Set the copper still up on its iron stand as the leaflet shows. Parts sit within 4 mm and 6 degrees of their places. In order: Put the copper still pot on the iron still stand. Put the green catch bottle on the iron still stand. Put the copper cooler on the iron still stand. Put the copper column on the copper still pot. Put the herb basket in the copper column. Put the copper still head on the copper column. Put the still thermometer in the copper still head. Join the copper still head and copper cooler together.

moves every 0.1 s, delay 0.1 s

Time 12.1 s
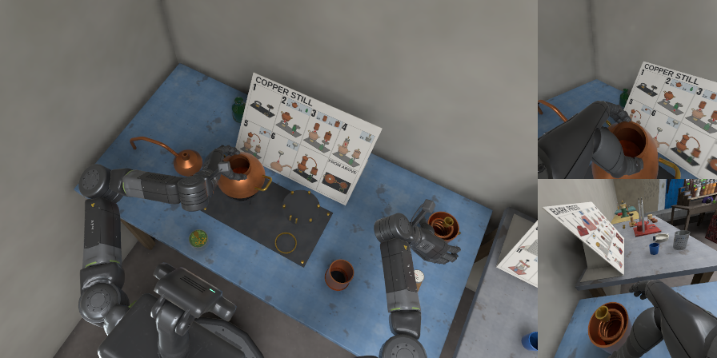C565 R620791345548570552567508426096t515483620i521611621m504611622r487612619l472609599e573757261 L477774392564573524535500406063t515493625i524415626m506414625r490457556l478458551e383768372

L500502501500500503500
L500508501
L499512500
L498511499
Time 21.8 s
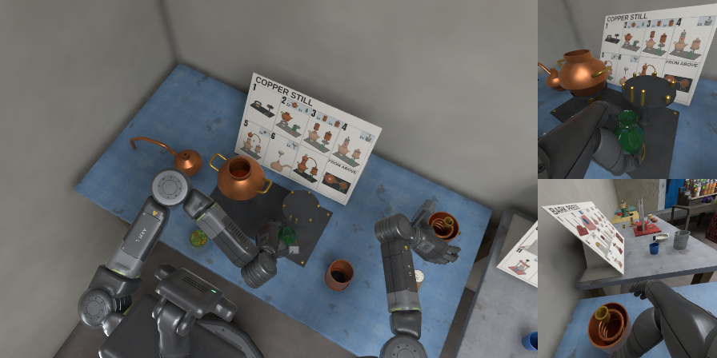C565 R621791345548570552567508426096t515483620i521611621m504611622r487612619l472609599e573757261 L512808347551584517531500405047t515486624i524426625m506423626r490458556l478458551e437742359

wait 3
L498499500
hold
L498499500
L498499500
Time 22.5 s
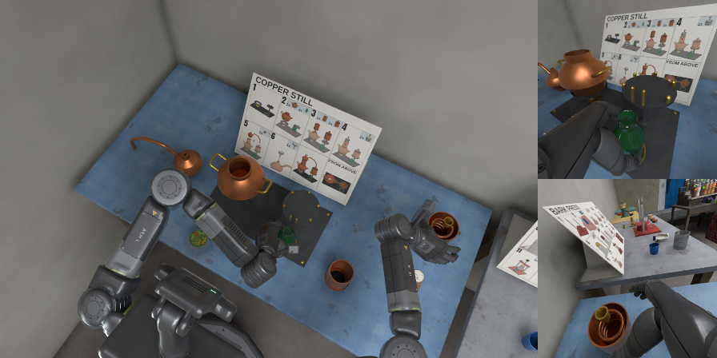C565 R620791345548570552567508426096t515483620i521611621m504611622r487612619l472609599e573757261 L512808347551584517531500405047t515486624i524426625m506423626r490458556l478458551e437743359

hold
hold
R503507506 L500500501500500499500
R508515512499501499500 L501503501
R512522516 L500510502500500499500
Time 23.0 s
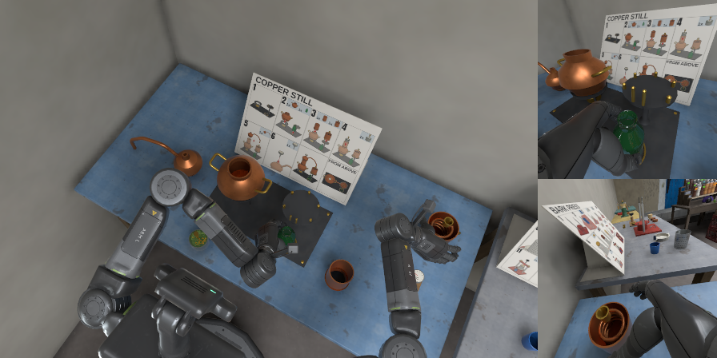C565 R621793346548570552567508426096t515483620i521611621m504611622r487612619l472609599e572757261 L512808348551584517531500405047t515486624i524426625m506423626r490458556l478458551e437743359

R512520516 L499513501
R512518514e492508519 L499511500
R510514512 L499505499
R506508507 L499502499
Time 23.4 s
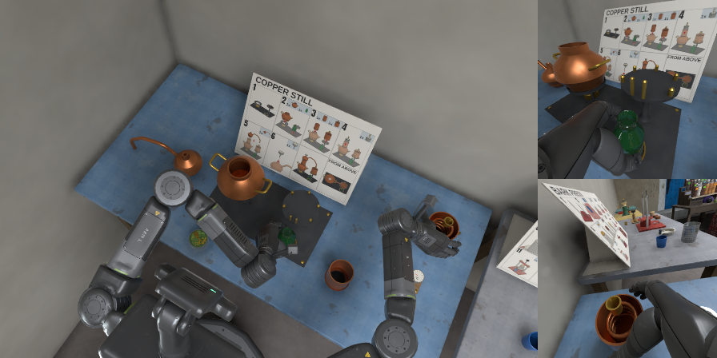C565 R627801352549571551567507426096t515483620i521611621m504611622r487612619l472609599e570761269 L512813348552584517531500405047t515486624i524426625m506423626r490458556l478458551e438745360

hold
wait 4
R498497500
R497497500
hold
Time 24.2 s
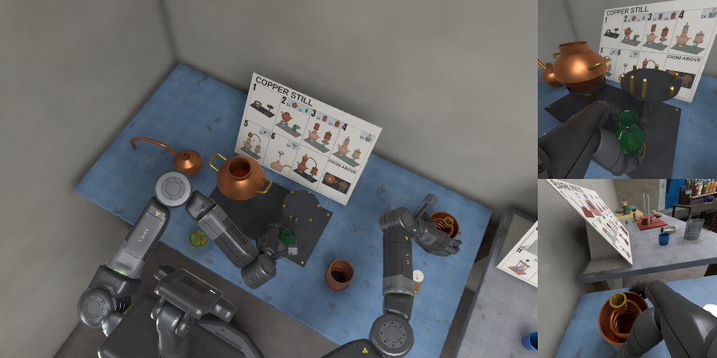C565 R628803354549571551567507426096t515483620i521611621m504611622r487612619l472609599e569762272 L512813348552584517531500405047t516486624i524426625m506423625r490458556l478458551e438746359

hold
hold
R500499500501500500500t500505503i500495503m500495503r500495503l500492505 Lt501490499i499505499m500506498
R502500500t500510504i500490504m500490503r500489503l500488507 L499499499t500499500i500501500m500501500
Rt500512503i500487503m500488502r500488502l500489506 Lt500501500i500499500m500499500
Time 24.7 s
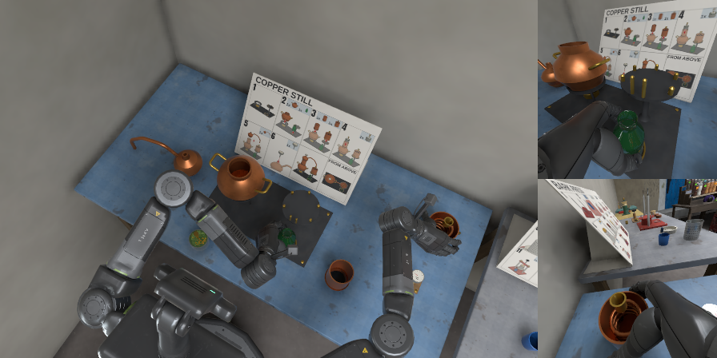C565 R627803354549570551567507426096t515483621i521610622m504611623r487611619l472608600e569762272 L512813348552584517531500405047t516486624i524426625m506423625r490458556l478458551e438746359

R500499500t500511502i500489502m500489501r500489500 Lt500501500i500498500m500498500
Rt500496499i500505499m500488500r500488500 Lt500501500i500498500m500498500
Rt500492498i500500501m500499500r500494500l500498501 L497497499t500502500i500497500m500497500
Rt500509501i500488502m500498500r500498500l500498501 L491488498t500507500i500490500m500493500r500502502l500501501
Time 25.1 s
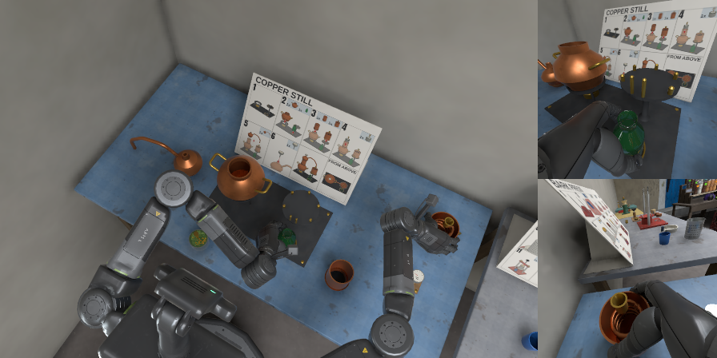C565 R628803354549570552567508426092t515492624i521601625m504598625r488596621l472597606e569762272 L512813348552584517531500405051t516488624i524423625m506421625r490458556l478458551e438746359

Rt501534503i500477502m500496500r500498500 L484475496500499499500t499512500i500485500m500488500r500502506l501502505
Rt501545501i500476501m500491500r500496500 L476462497500497500500t499511500i500485500m500487500l500502504
R498496499500499500500t501539500m500489500r500494501 L470454500500495501500i500491500l501502504
R497486498500497500500t500544501i500473499m500481499r500493501l501496502 L466452511499492501500t500502500m500496500r500500502l500501504
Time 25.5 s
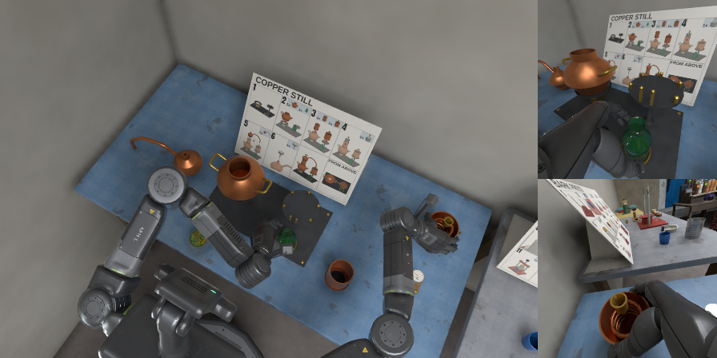C565 R628803354549570552567508426086t516496624i521595625m504598625r487595621l472595607e569762272 L507805347552584518533500405075t515499624i524409626m506409625r490460561l478460554e434741360

R494475496500493500500l501493502 L465454521499490502500r500500502e462468500
R487465491500488500500t501544500 L466456527498488502500r500500502e460464495
R479464485500482500500 L467457529499488502500r500500502l501500502e459470496
R473466481500479500500 L467459531499488502500r500500502e459475495
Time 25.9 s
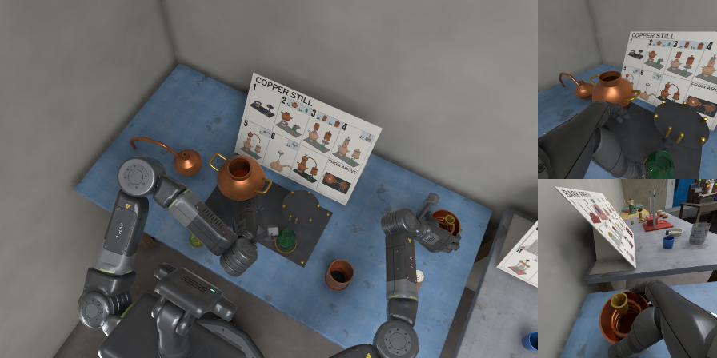C565 R626796353544571555573508432086t515495625i521595625m504598625r487595622l473589609e571759266 L495788354547585523544499410080t515501624i524405626m506406625r490460563l478461558e420728360

R470469481501478499500 L466462534499488502500r500500502e461477492
R467471481500478500500 L464464536498488501500e461483493
R467473481500478500500 L463467537498488501500e462492497
R466474482500479500500 L462471538498488502500e465499500
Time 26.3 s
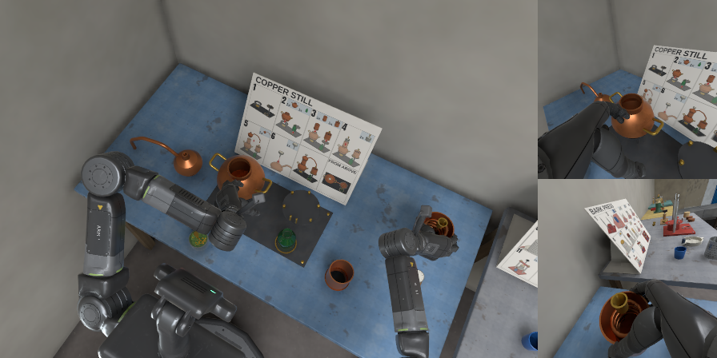C565 R615785346527570566589508455086t515496625i521595625m504598625r487595622l473588609e575756248 L482773367542586528558499418080t515501624i524405626m506406625r490460566l479461560e404719357

R466475484500478500500 L461474540498488502500e468501500
R465476486500478500500 L460477540499488501500e470503500
R463477487500479500500 L459480541499488501500e472505500
R460480490500479500500 L457484542499488501500e474507500
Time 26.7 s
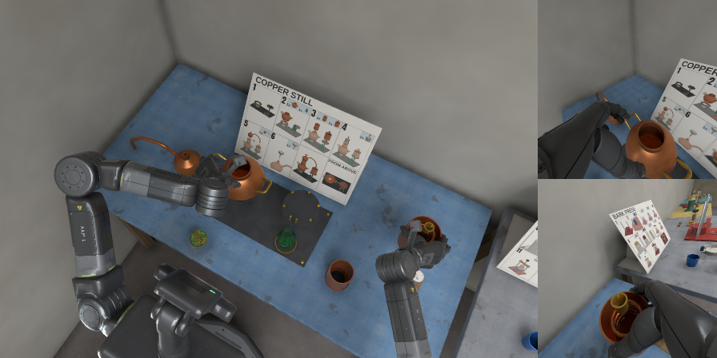C565 R602776340508570571598508482086t515496625i521595625m504598625r487595622l473588609e576755233 L467763382535588531569498428080t515501624i524405626m506406625r490460566l479461560e390719357

R460481493500478500500 L457486543498488501500
R460483496500478500500 L458487542498488501500
R459484498500478500500 L458487542498488501500
R458486501500479500500 L458487542499488501500
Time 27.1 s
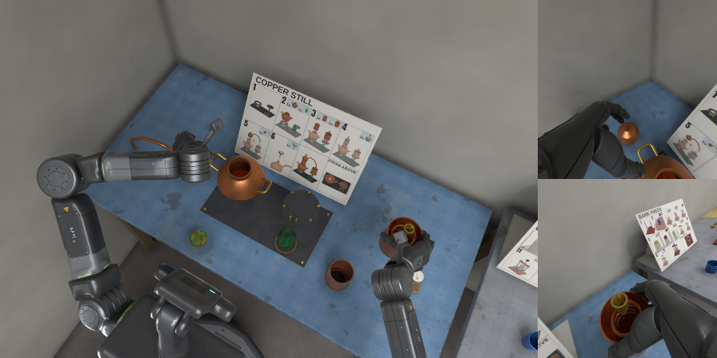C565 R586770337487570570599508510086t515496625i521595625m504598625r487595622l473588609e575756225 L451758398529590534580497440080t515501624i524405626m506406625r490460566l479461560e380722357

R457488503500478500500e500497498 L457487543499487501500
R457489506500478500500e500496502 L458487542499488501500
R457490509500478500500e501495507 L457486543498488501500
R459491512500479500500t502543500i499473499r502493500e501494513 L458488542498488501500
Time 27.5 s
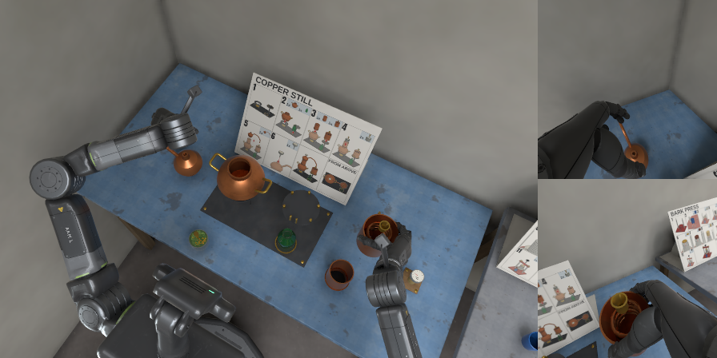C565 R569765338468570563592508538086t515496625i521595625m504598625r487595622l473588609e575755224 L434753415522591536589496454080t515501624i524405626m506406625r490460566l479461560e375724357

R459491515500479500500 L459488542498488500500
R461490517500479500500 L464489537499489500500
R461490519500478501500 L470490529500492500500
R463490523500478501500e500491531 L482493517500495501500
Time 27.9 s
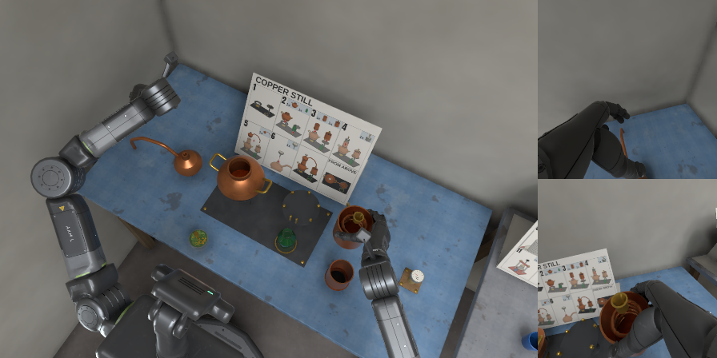C565 R553763343452571552578508562086t515496625i521595625m504598625r488595621l473588609e575753230 L419748431517592535595495468080t515501624i524405626m506406625r490460566l479461560e376725358

R464490526501478500500 L492496507
R466491528501479500500
R466492529501479500500
R466494530500479500500
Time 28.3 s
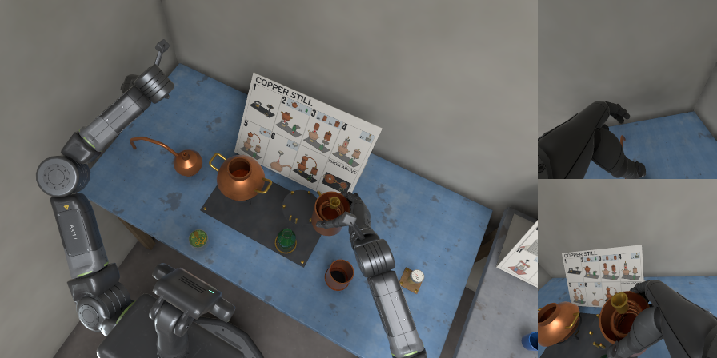C565 R538760353438570535556508582086t516496625i521595625m504598625r488595621l473588609e575750243 L414747436514592535596496472080t515501624i524405626m506406625r490460566l479461560e378725358

R467496530500479500500
R472502527500481500500e490502541
R479507520501485500500
R489506510501491500500 L500499498
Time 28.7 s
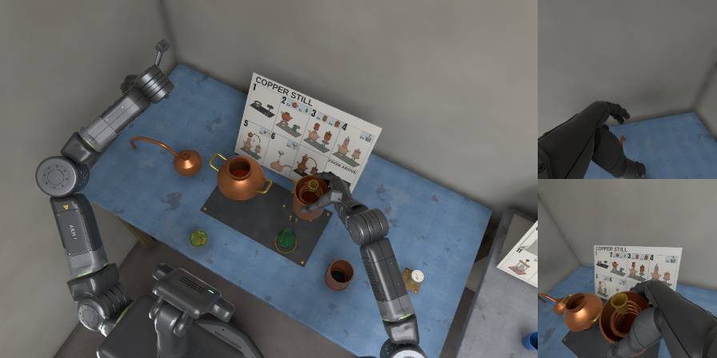C565 R525759364431570517531508595086t516496625i521595625m504598625r488595621l473588609e572750260 L414747436514592536596496473080t515501624i524405626m506406625r490460566l479461560e378725358

hold
R500498498
hold
Rt500543500r501493501
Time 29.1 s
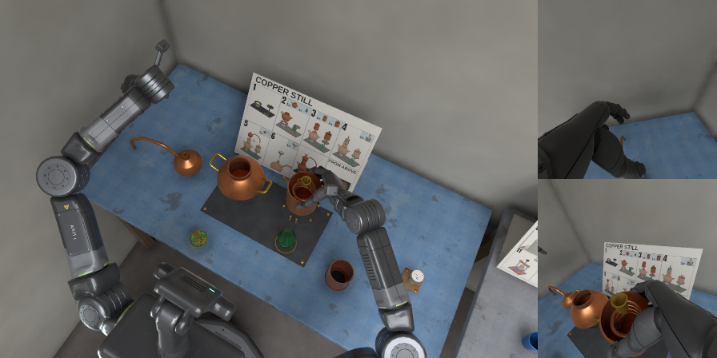C565 R522761366430570511523508597086t516496625i521595625m504598625r488595621l473588609e570751264 L414747436514592536596496472080t515501624i524405626m506406625r490460566l479461560e377726358

hold
hold
R501499498 L501499498
hold
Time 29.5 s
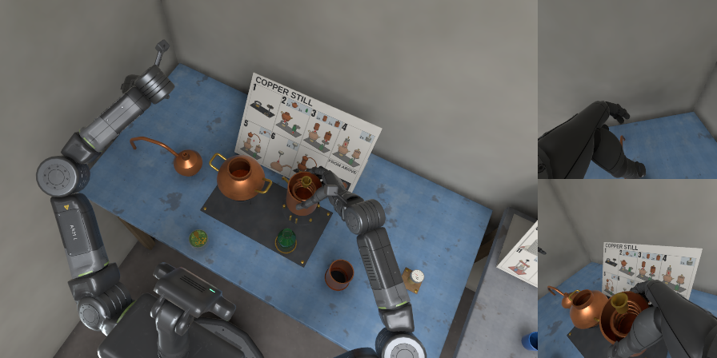C565 R523761366430570512524508597086t515496625i520595625m504598625r488595622l473588609e570751264 L414747436514592536596496472080t515501624i524405626m506406625r490460566l479461560e377726358

hold
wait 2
Lt500501500i500499499
Lt500508499i499490497m500495499r500500503l500500501
Lt500521494i498478491m499484495r499495523l500501512
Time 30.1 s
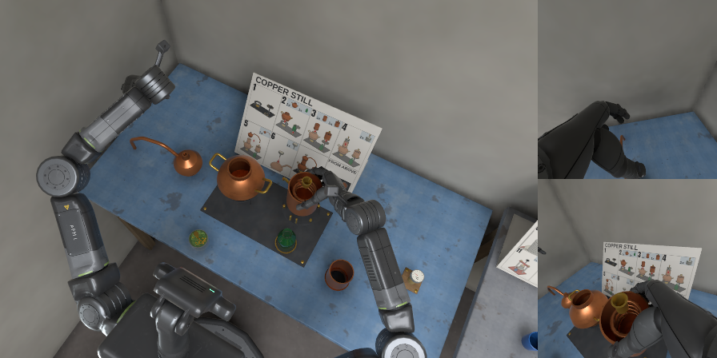C565 R523762366430570512524508597086t515496625i520595625m504598625r488595622l473588609e571752264 L414747436514592536596496472081t515501624i524405626m506406625r490460566l479461560e378726358

Lt500529487i498470485m498474489r495460547l497484538
Lt500527484i498478487m498474486r494419538l493443541
Lt498516488i499485489m499483490r496417514l490417512
Lt500507493m499488493r501451495l492430486
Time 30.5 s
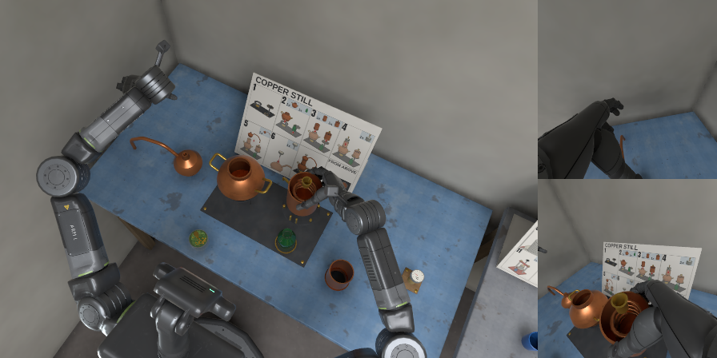C565 R523762366430570512524508597086t515496625i520595625m504598625r488595622l473588609e571752264 L414747436514592536596496472096t515529614i522377612m505381616r486425614l476446598e378726358

Lt500502497m500494496r503484493l497465479
Lr503493495l500491492
R500498498500501499500 Lm500499499r501494496l501497497
R500500498499502499500
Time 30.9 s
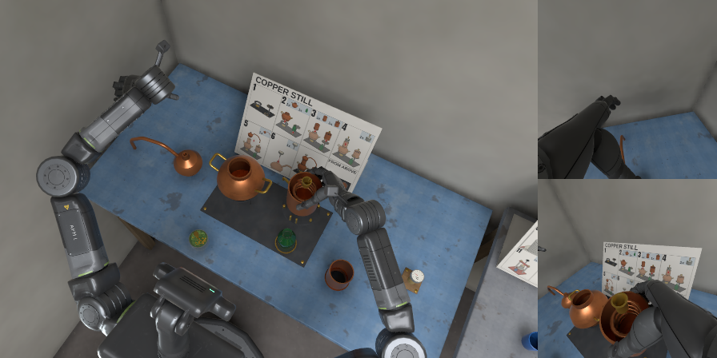C565 R523762366430570512524508597086t515496625i520595625m504598625r488595622l473588609e571752264 L414747436514592536596496472096t515536607i521370607m504370608r487374607l469376585e378726359

R499504498499502499500
R499512499
R500518499
R501522499t501542500r501494500
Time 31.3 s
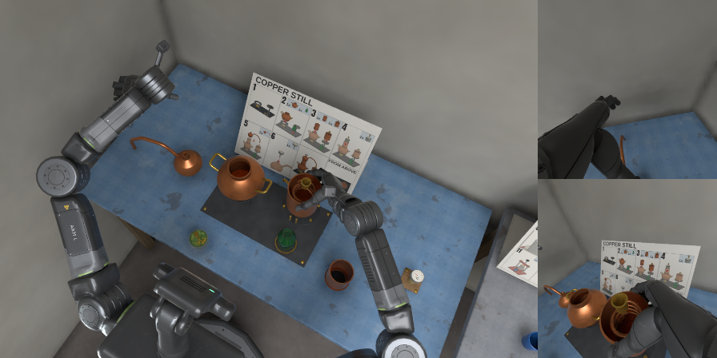C565 R523764366431571512526508596086t515496625i521595625m504598625r488595622l473588609e571752263 L414747436514592536596496472096t515536607i521370607m504370608r487369604l470376585e378726358

R500518498
R500511498
R500504498
R500500499
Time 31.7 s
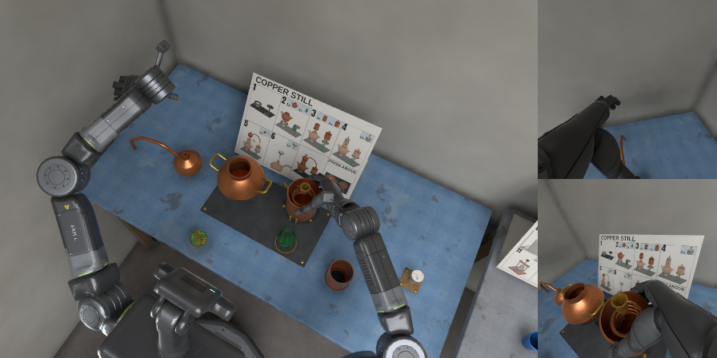C565 R523771366431571512526509596086t515496625i520595625m504598625r488595622l473588609e572755263 L414747436514592536596496472096t515536607i521370607m504370608r487369604l470376585e378726358

hold
hold
Rt500523502i500485501m500489500r500496500 Lt500496505i500505505m500505505r500505504l502505506
Rt500502500i500499500m500499500r500499500 Lt500489509i500511509m500511509r500510509l502510510
Rt500499499i500501500m500501500r500501500l500501500 Lt500488509i500512510m500512510r500511510l502511511
